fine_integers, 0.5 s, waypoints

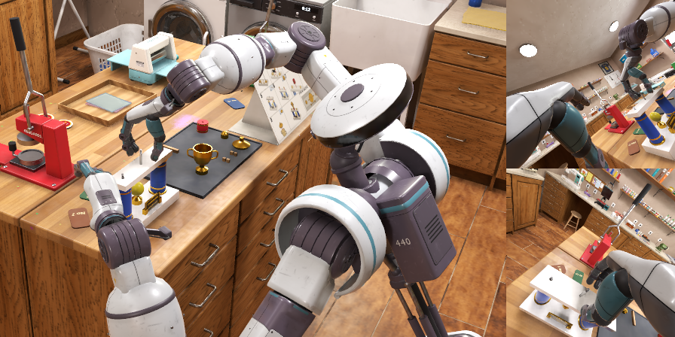R 683 145 189, 0 0 -100, 99 17 0, 47, tips 22 26 153, 33 93 155, 9 93 154. L 565 431 222, 69 -31 -66, -60 27 -75, 119, tips 21 14 152, 30 -130 154, 6 -130 154. Base. Camera -403 1302 1081, 47 -73 -51, -81 -58 8
68311,14542,18892,-20248,-24000,55,4708,2171,2556,15280,3324,9298,15451,892,9310,15427,56467,43148,22223,-13554,21117,-9598,11900,2133,1353,15193,2993,-12962,15359,578,-13014,15447,0,0,0

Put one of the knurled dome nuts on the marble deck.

70379,3013,19149,-20427,-23994,42,3295,2201,3443,15228,3315,8605,15503,879,8587,15346,56477,43022,22299,-13569,21155,-9519,11900,2132,1350,15194,2994,-12957,15361,578,-13009,15449,16,-34,-3
